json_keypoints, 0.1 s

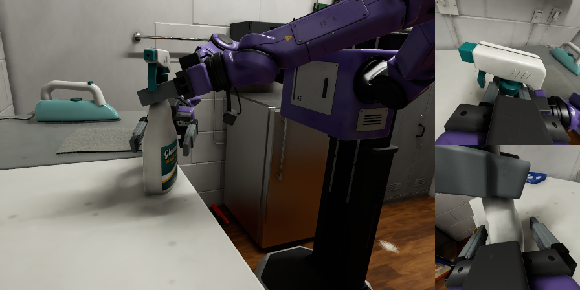R 641 200 87, 44 84 -32, 89 -47 0, 94. L 657 192 185, 83 -44 -34, -47 -88 0, 35. Camera 749 767 272, -36 -88 -30, -93 36 4
{"right": {"points": [588.5, 99.6, 124.9, 591.0, 226.9, 87.0, 691.9, 173.8, 86.7]}, "left": {"points": [557.5, 244.7, 226.0, 644.6, 168.0, 184.9, 670.1, 216.4, 185.0]}}

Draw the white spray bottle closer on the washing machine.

{"right": {"points": [592.5, 105.4, 122.9, 595.5, 232.8, 85.1, 696.2, 179.4, 85.0]}, "left": {"points": [556.8, 244.4, 226.5, 651.7, 182.8, 185.1, 661.2, 201.0, 185.1]}}
